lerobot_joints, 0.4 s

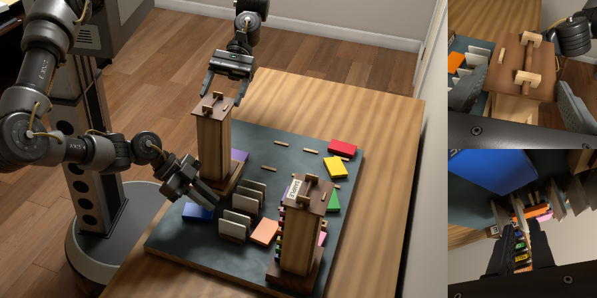R joints 15 75 -69 124 30 -50 76, 457 -441 910, 80 -11 -59, 23 97 12, 17. L joints 87 -1 -101 89 -18 8 -98, 439 -251 1089, -17 -87 -47, -98 19 0, 81. Torso joints 816. Base. Camera 653 -1228 1756, -16 75 -64, 98 21 0
{"right_j1.pos": 15.5, "right_j2.pos": 74.6, "right_j3.pos": -69.3, "right_j4.pos": 124.2, "right_j5.pos": 29.7, "right_j6.pos": -49.9, "right_j7.pos": 76.1, "right_grip.pos": 16, "left_j1.pos": 86.7, "left_j2.pos": -0.7, "left_j3.pos": -101.4, "left_j4.pos": 89.2, "left_j5.pos": -17.6, "left_j6.pos": 8.3, "left_j7.pos": -97.9, "left_grip.pos": 74, "t1.pos": 815.6, "forward.pos": 0.0, "left.pos": 0.0, "turn_left.pos": 0.0}

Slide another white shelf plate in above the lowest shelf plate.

{"right_j1.pos": 18.0, "right_j2.pos": 73.9, "right_j3.pos": -68.8, "right_j4.pos": 123.0, "right_j5.pos": 23.4, "right_j6.pos": -53.3, "right_j7.pos": 73.6, "right_grip.pos": 16, "left_j1.pos": 86.7, "left_j2.pos": -0.7, "left_j3.pos": -101.4, "left_j4.pos": 89.2, "left_j5.pos": -17.6, "left_j6.pos": 8.3, "left_j7.pos": -97.9, "left_grip.pos": 65, "t1.pos": 815.6, "forward.pos": 0.0, "left.pos": 0.0, "turn_left.pos": 0.0}
